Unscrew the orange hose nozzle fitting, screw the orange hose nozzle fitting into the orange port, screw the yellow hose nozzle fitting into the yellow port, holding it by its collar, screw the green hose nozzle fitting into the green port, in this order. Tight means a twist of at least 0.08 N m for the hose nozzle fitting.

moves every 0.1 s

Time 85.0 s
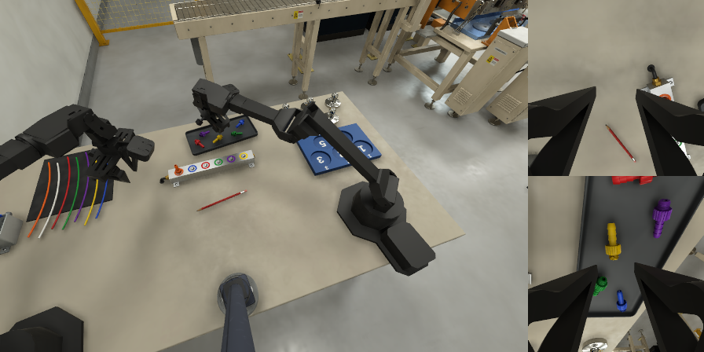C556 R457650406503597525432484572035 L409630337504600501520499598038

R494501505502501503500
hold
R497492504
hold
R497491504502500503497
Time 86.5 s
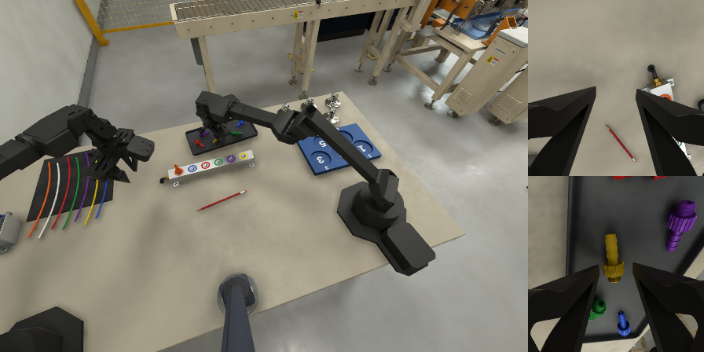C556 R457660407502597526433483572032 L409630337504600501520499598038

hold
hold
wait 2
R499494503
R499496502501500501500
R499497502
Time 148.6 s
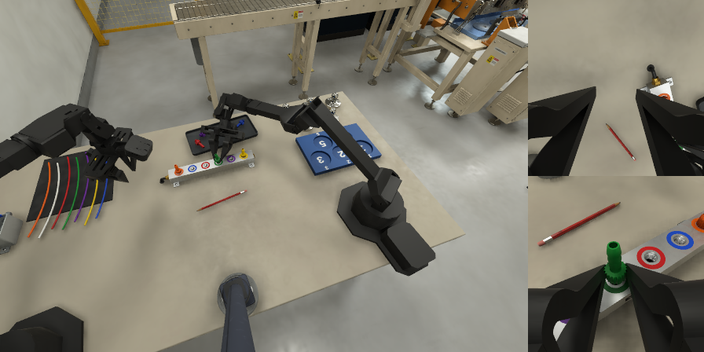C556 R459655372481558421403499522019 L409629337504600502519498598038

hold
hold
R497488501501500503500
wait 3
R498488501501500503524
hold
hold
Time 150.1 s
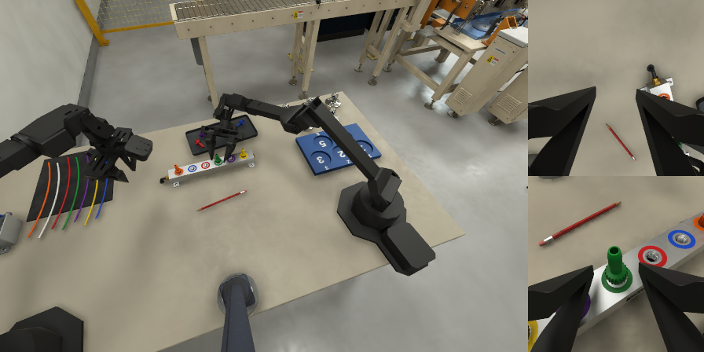C556 R460655372481557420402499522043 L409629337504600502519498598038

R497470504504498507500
R496464504507494513500
R496460503514484524500
R496457502520474535500
R497458500524466541500
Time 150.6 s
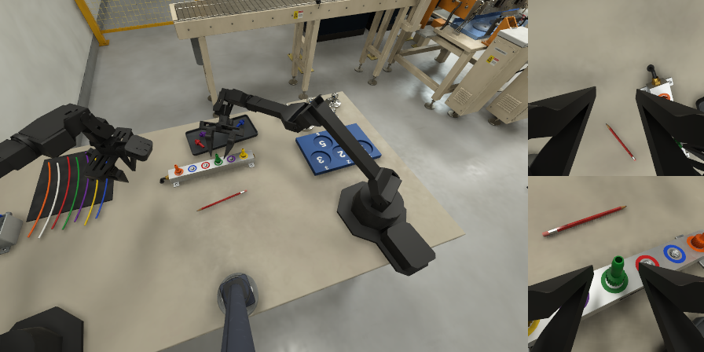C556 R460650373482561423402480507043 L409629337504600502519498598038

R497461497526462542500
R497467497526460541500
R498472498525459540500
R498476500524457538500
R498479501524456536500
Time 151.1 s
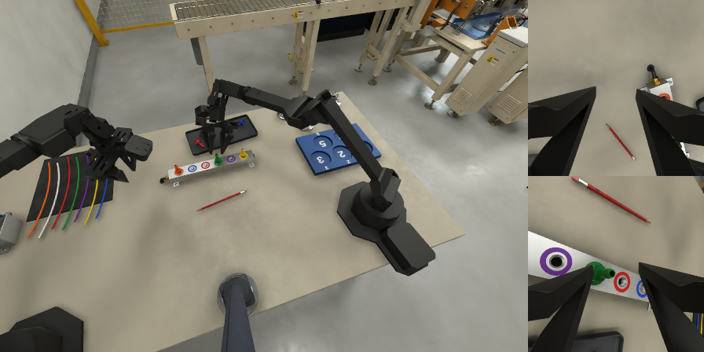C556 R460645372485574434436442450043 L409629337504600502519498598038

R498481501524455535500
R498481500524453534500
R498481500523452532500
R498480500522451530500
R498481501522450527500
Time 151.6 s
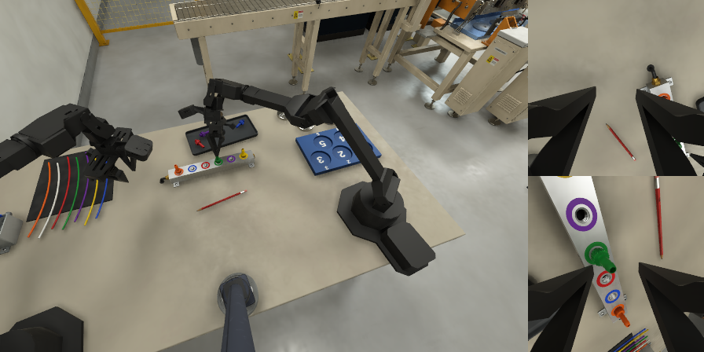C556 R460645372489586451521453414043 L409629337504600502519498598038

R498481501522449526500
R498481501521448524500
R497481500521447523500
R498481500520446520500
R498481500520446519500
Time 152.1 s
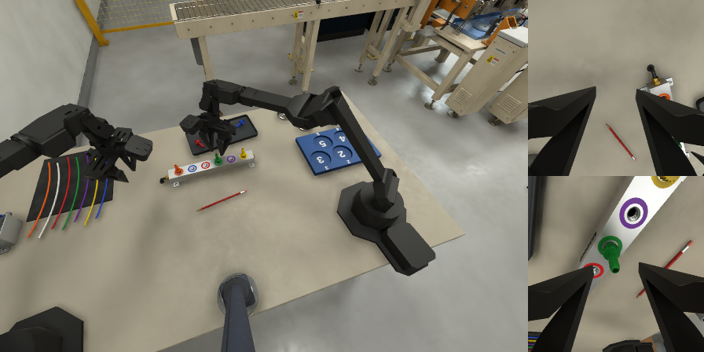C556 R460646372493594467587490452043 L409629337504600502519498598038

R498480500519445516500
R497480501519445515500
R497480501518444512500
R498480502518444511500
R498480502517443508500
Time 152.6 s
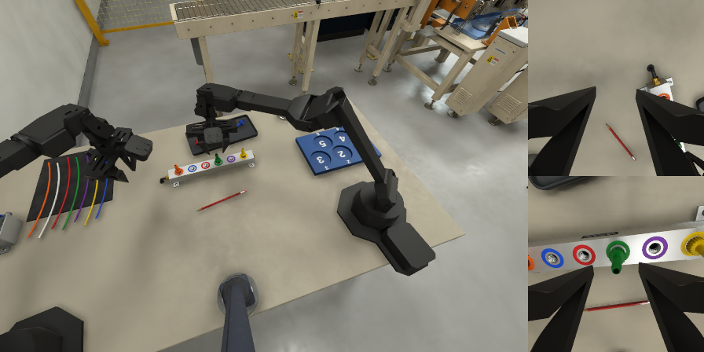C556 R460646372497599485594508532043 L409629337504600502519498598038

R498481502517443507500
R499488501514452504500
R498497500510464502500
R498502500506479501500
R498502500
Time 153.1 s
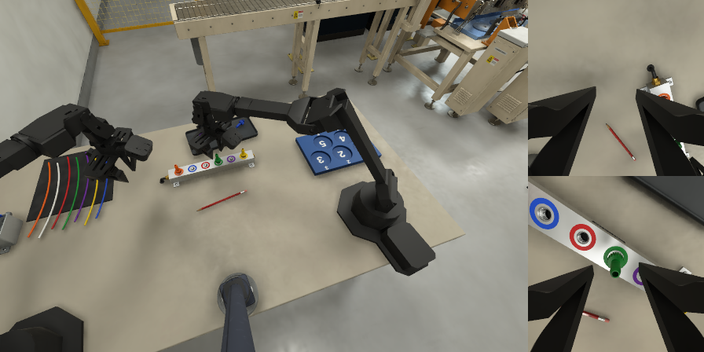C556 R460648372500600499556501583043 L409629337504600502519498598038

R499502501
hold
hold
hold
R498498501501500501489
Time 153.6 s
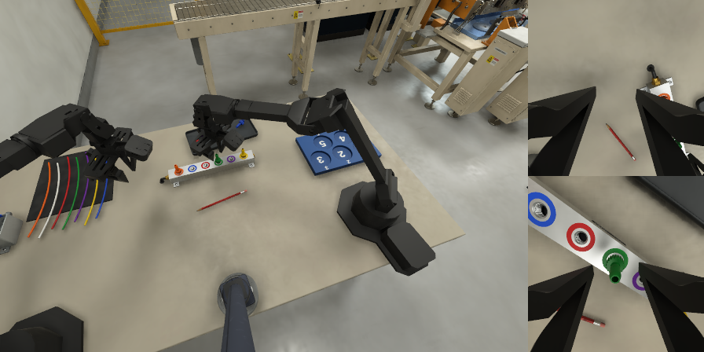C556 R460650372500600500554500584043 L409629337504600502519498598038

R498501501
R498506501500500501500
R499509501
R499509501
R499507501500501502500
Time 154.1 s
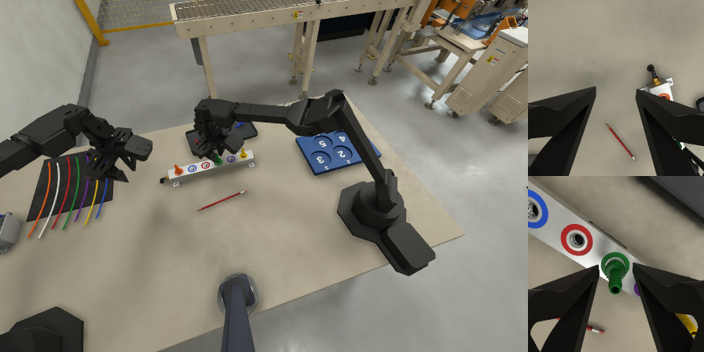C556 R460653373500600500554500584032 L409629337504600502519498598038

hold
hold
hold
hold
R499496502500501501468
hold
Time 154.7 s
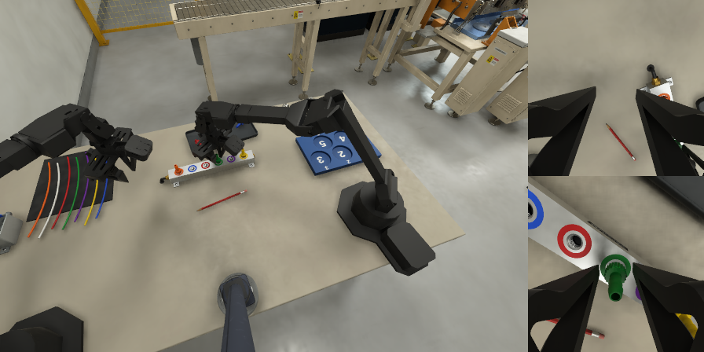C556 R460655372500600500554500584032 L409629337504600502519498598038

hold
hold
R499495502
hold
R499495502500504501500
R499495502500523501500
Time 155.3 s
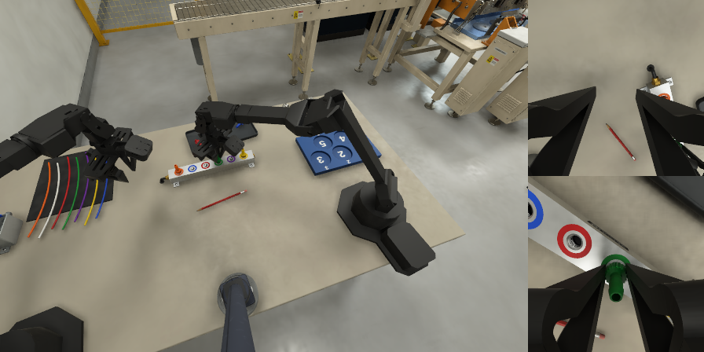C556 R460655372500600500554501584019 L409629337504600502519498598038

R499495502500546501500
R499495502500563501500
R499495503500568501500
R499494503500569501500
R499494502500569501500
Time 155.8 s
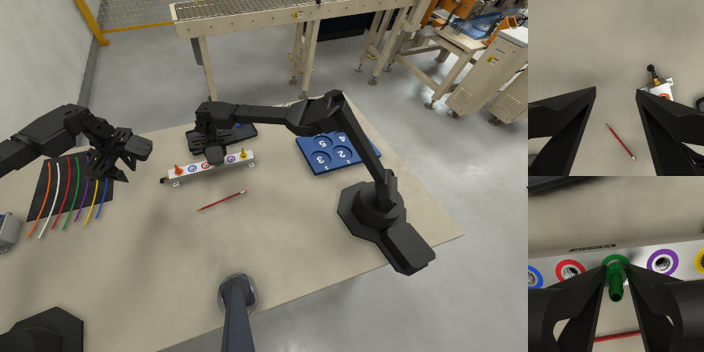C556 R460655372500600499599500516019 L409629337504600502519498598038

R499494502500570501500
R498494502500570501500
R498493502500570501500
R498493502500569501500
R498493503500569501500
